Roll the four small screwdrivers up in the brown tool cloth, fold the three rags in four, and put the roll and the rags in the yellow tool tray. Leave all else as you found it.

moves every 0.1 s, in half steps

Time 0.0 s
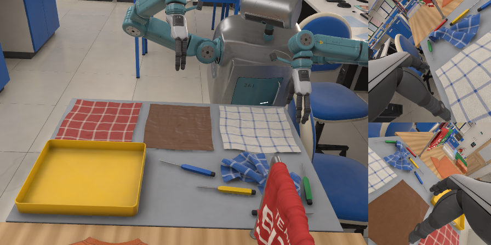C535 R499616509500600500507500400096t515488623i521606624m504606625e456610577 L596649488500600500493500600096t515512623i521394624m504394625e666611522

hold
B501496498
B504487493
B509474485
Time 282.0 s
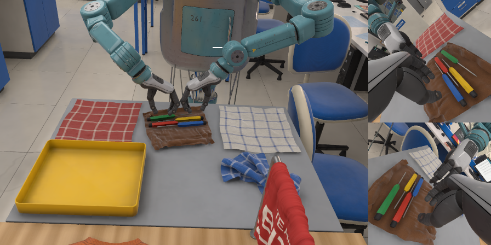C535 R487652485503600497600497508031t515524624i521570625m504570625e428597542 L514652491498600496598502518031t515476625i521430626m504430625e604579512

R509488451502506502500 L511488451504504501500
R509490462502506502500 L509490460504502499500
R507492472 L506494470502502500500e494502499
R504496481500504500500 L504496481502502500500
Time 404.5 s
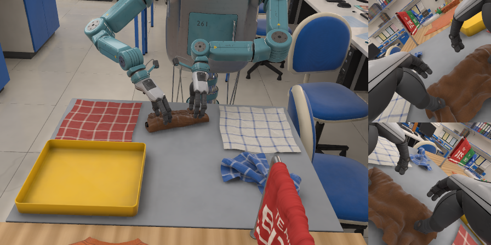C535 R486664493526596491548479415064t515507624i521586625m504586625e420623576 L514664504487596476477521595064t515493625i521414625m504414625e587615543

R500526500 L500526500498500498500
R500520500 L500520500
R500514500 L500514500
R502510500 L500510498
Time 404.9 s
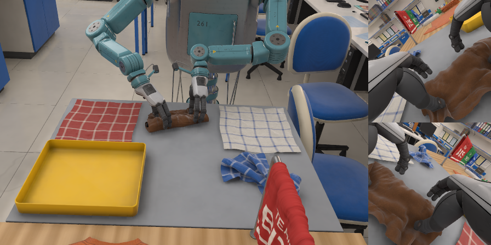C535 R486667493526596491548479415064t515507624i521586625m504586625e421624577 L514668504488596475477521595064t515493625i521414625m504414625e586617544

R502506498 L500506498
hold
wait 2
R498500502t500507500i500494500m500495500 L500500502t501495500i500506500m500505500
hold
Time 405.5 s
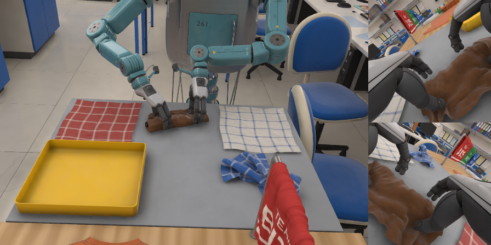C535 R486668493526596491548479415061t515509624i521584625m504585625e421625577 L513668504488596475477521595062t515492625i521415625m504415625e586617544

R497500505i500494500m500495500 L499500504t500495500i500506500m500505500
R497502505t500504500i500495500m500495500 L499502506t500496500i500505500m500505500
R497502505t500504500i500495500m500495500 L499502506t500496500i500505500m500505500e500496498
R499502504t500504500i500496500m500495500 L499502504t500496500i500505500m500505500
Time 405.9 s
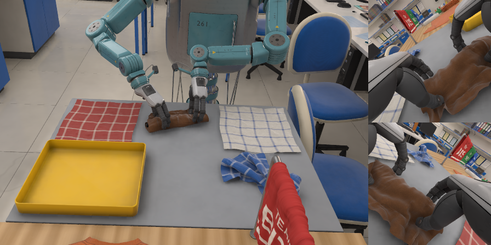C535 R485668493526596491548479415047t515515624i521577625m504578625e420624577 L513669505488596475477521595049t515486625i521423625m504422625e586617544

R499500504t500504500i500496500m500495500 L499500504t500496500i500504500m500505500
R497500505t500504500i500496500m500495500 L499502504t500496500i500504500m500505500
R498500502t500504500i500496500m500495500 Lt500496500i500504500m500505500
Rt500504500i500496500m500495500 Lt500495500i500504500m500505500
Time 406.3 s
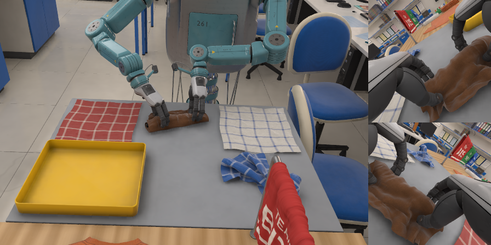C535 R485668494526596491548479415037t515520624i521572625m504572625e420624578 L513669506488596475477521595039t515482625i521428625m504427625e586617544

Rt500504500i500497500m500495500 L500500500t500495500i500504500m500505500
Rt500504500i500497501m500495500 Lt500495500i500504500m500505500
Rt500505500i500497501m500494500 Lt500494500i500505500m500506500
Rt500501500i500495500m500494499 Lt500494499i500505500m500506499
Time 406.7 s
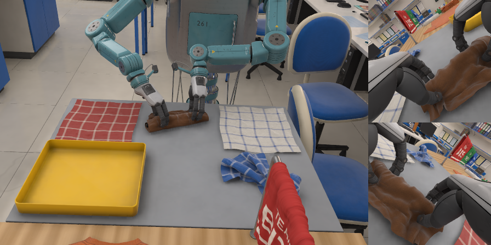C535 R485668494526596491548479415034t515520625i521569626m504570626e420624578 L513668506488596475477522595033t515479625i521431625m504431626e586617544

R500504500500500500500i500493499m500499499 Lt500493499i500505500m500507499
Ri500493499 Lt500497499i500506499m500502499
Li500506500
Rt500507499i500497499m500498500 Lt500499500i500506500
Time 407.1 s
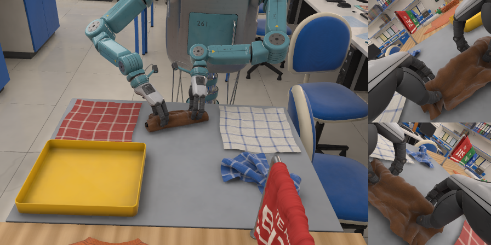C535 R485668494527596491548478415034t515518625i521565626m504569625e420624578 L513668506487596475477522595028t515477624i521434626m504433625e586617544

Rt501511498i500495498m500497499 Lt500497500i500502500m500502500
Rm500497499 Lt501492498i499504498m500503499
Lt501490498i499504498m500504499
hold
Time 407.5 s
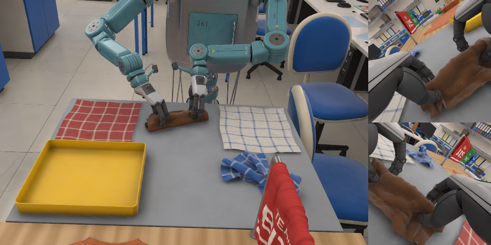C535 R485668494527596491548478415029t515521624i521564625m504567625e420624578 L513668506487596475477522595025t515475624i521436625m504434625e586617544

Li500504499
hold
Rt500506499
Lt500494499i500503499
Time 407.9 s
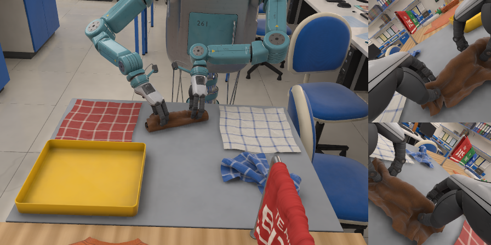C535 R485668494527596491548478415026t516524624i521564625m504566625e420624578 L513668506487596475477522595020t516472623i521438625m504434625e586617544

Lt500493499i500504499m500504499
R500506500502500502500 L502508498504500501500m500505499
R500506498507500503500 L502508498507500503500t499493499i500504499
R501506496513500506500 L503510495513500504500m501506499
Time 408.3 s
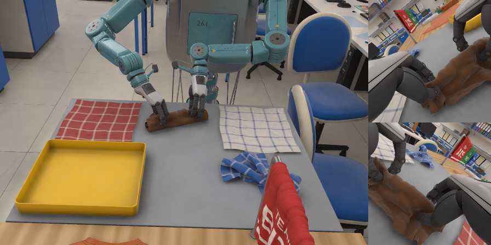C535 R485667494526596492548480415025t516525624i521564625m504566625e420624578 L513667506486596477477520595016t517468623i521441624m503434625e586617544

R501506494518500507500t500505499m500498500 L505510493518500507500i500502500
R503506493522500510500 L504510491522500508500t498499500i500499501m501505499
R502508491527500511500t500506499i499496499 L504510491524500510500i500499501m500505499
R502508491527500511500t500507499i499495499m500497499 L504512491526500509500t498498500
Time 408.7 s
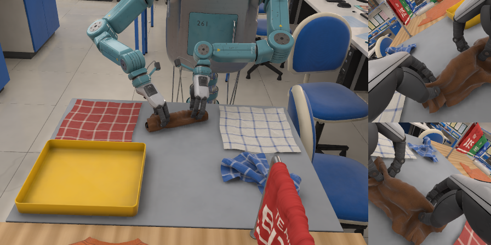C535 R486667493520598506549495413024t516526624i521563624m504566625e424622571 L513667505480598491476505597015t517469623i521442624m504436625e589616544

R501508494527500511500t500507499 L504510491528500509500t499496499i500501499m500505499
R501508494529500511500t500504500i500497500m500498500 L502510491529500511500t499494499i500502499m500505499e512494498
R500508492529500513500t500504499i500497500m500497500 L502510491527500511500t499496499i500501500
R502508491527500513500t500505499i500496500 L504508491526500509500
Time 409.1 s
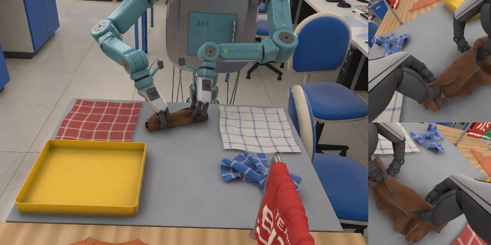C535 R486667492513596525548516414019t516528624i521561625m504564624e430619562 L514667504473596509476484596009t517467623i521445623m504439624e592615543

R501506494527500511500t500504499m500498500 L505508493526500509500t499496499i500500501
R503502493527500511500t500504499m500498500 L503506493527500511500t500496499i500500501m500502500
R502500491527500511500t500505499i500496499m500498500 L502504491527500511500t500495499i500501500m500503500
R504498491524500510500t500505499i500496499m500497500 L502498491527500511500t500499500i500501500m500502500
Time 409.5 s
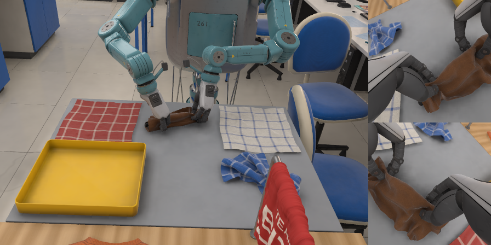C535 R486668491505590543546536419011t516533623i521557624m504561625e439616554 L514668503466590527478464591004t516463622i521446624m504442624e592615543

R502498491524500510500t500505499 L503498493526500509500t499502501i500499501
R502498491525500512500i500497499m500497499 L502498491524500510500
R504498491525498512500t500503499 L502498491525500512500t500501500
R504498491524498510500t500503500i500498500 L502498491525500512500t500499500i500501499m500501500
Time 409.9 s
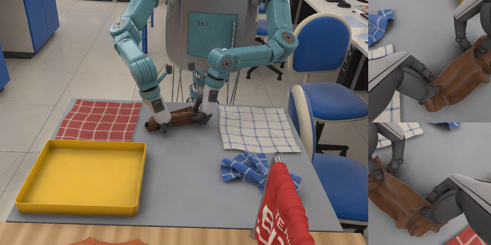C535 R486667490498581559543554428004t516537622i521553623m504558624e452610546 L514667502459580544482446582005t516464623i521444625m504443624e591614543

R502498491522500510500m500499500 L503500493522500508500
R501500494518500509500i500498500m500499500 L503500493520500506500i500501500
R500500498511500506500t500503499i500497499m500498500 L503500495516500507500
R498500502i500496499m500497500e561470490 L501500496513500506500
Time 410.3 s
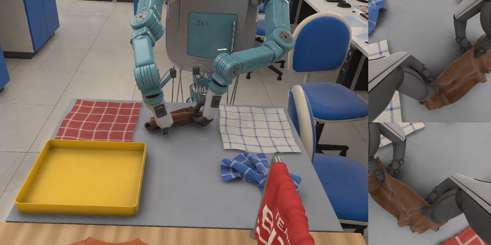C535 R487666489494572570540565436002t516538622i521553624m504557624e472601539 L515666501455570555486433573003t516463623i521446624m504444624e587614543

Rt500503499e528486497 L500500498511500504500i500501500m500501500
R498500502500500502500
Rt500504499 Lt500499500
Ri499496499m500499500
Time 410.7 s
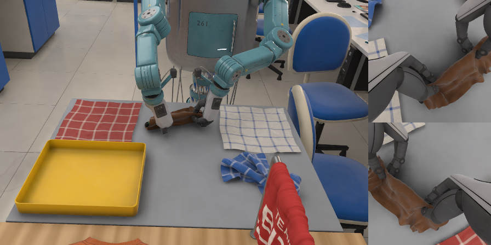C535 R487666490493571570540566437001t516538622i521552624m504555624e476598539 L515666501453566558487430570002t516463623i521446624m504445624e586613543

hold
Li500501500
Rt501505499m500498500
Ri500495499 Lm500501500
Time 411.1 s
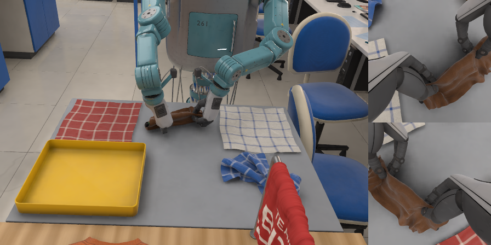C535 R487666490493571570539566437000t515538623i520552624m504555624e476599539 L515666501453567558487430570001t516462623i521447625m504445624e586613543

R500500498e482508501 L502500498
R501500496498500498500t501506498i500494498m500498499e462518503 L501500496t500499500
R501500494495500497500e456520506 L501500494496500499500
R500500492493502497500t501507498e461516510 L500500492491500498500
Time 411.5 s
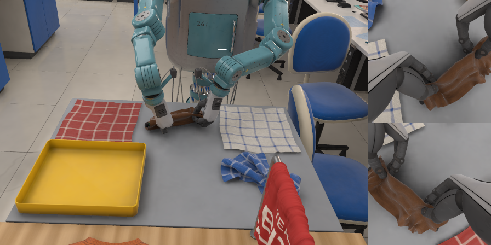C535 R487666489494572569540565435000t515538623i521552625m504553624e470601540 L515666500454567558487431571000t516462623i521447625m504445624e586613542

R502500491491502496500e463516507 L502500491489500496500i500501500
R502502491489500494500e463516509 L502500491489500496500
R500502492489500494500e465516509 L502502491489500494500m500501500
R500500492489500496500 L502502491491500496500t500499500
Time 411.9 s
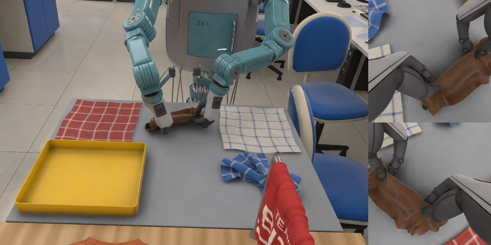C535 R487666487496577564542559431000t515538623i521552625m504553624e462605541 L515666498456572553485436575000t516462623i521447625m504446624e587613542

R501502496491500498500 L501502494491500498500
R501502496493500497500 L501502496493500497500
hold
Li500502499
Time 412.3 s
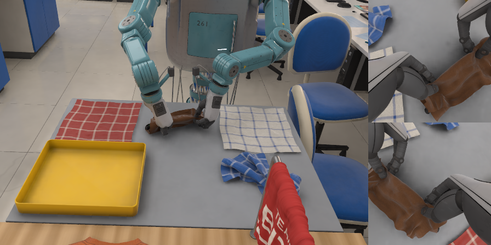C535 R487667486498581559543554428000t515538623i521552625m504553624e459606542 L516667497458577548483441579000t516462623i521447625m504446624e587613542

hold
Lt500498500
Li500501500
R502500500496500499500t500504499i500497499m500501501 L500500500496500499500t500501500i500499501m500498501
